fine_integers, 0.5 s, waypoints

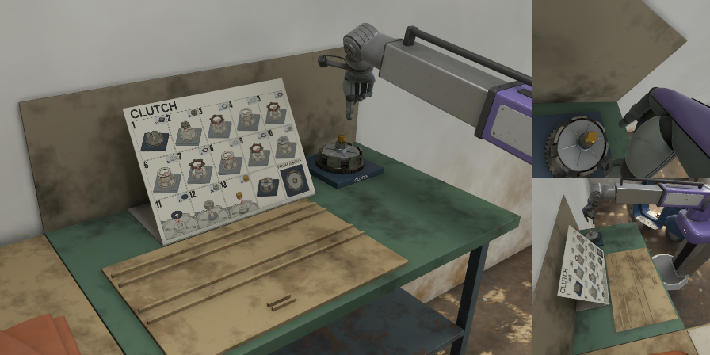R 858 37 180, 0 0 -100, 80 -60 0, 24, tips 15 17 122, 15 77 123, 6 36 87, -9 31 78, -18 32 69. Base. Camera -258 863 656, 80 -42 -44, -46 -89 1
85769,3682,18014,-28089,-14031,-37,2434,1479,1741,12223,1493,7729,12320,648,3621,8696,-864,3105,7825,-1791,3214,6946,0,0,0

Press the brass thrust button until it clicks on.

81352,3423,22585,-28086,-14023,10,2378,1487,1731,12234,1481,7699,12276,645,3557,8658,-878,3081,7747,-1769,3255,6955,5,-7,-4
